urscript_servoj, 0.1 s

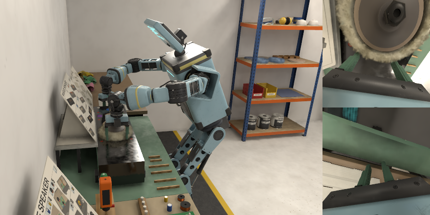R joints 106 43 -95 88 84 -78 106, 548 -264 79, 0 0 -100, 87 50 0, 30. L joints 126 55 -112 90 96 -77 123, 539 374 155, 0 1 -100, -100 0 0, 90. Torso joints 425. Base. Camera 665 1783 835, -23 -91 -34, -97 23 3
servoj([1.8415, 0.7528, -1.6649, 1.5348, 1.4579, -1.3664, 1.8490]) # right
rq_move(185) # right
servoj([2.2010, 0.9633, -1.9621, 1.5701, 1.6766, -1.3480, 2.1420]) # left
rq_move(47) # left
set_torso([0.425])
set_base([0.000, 0.000, 0.0000])

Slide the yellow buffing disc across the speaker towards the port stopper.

servoj([1.8376, 0.7517, -1.6661, 1.5318, 1.4574, -1.3635, 1.8473]) # right
servoj([2.2036, 0.8823, -1.9719, 1.6132, 1.6875, -1.3257, 2.2587]) # left
set_torso([0.426])
set_base([0.000, 0.000, -0.0002])
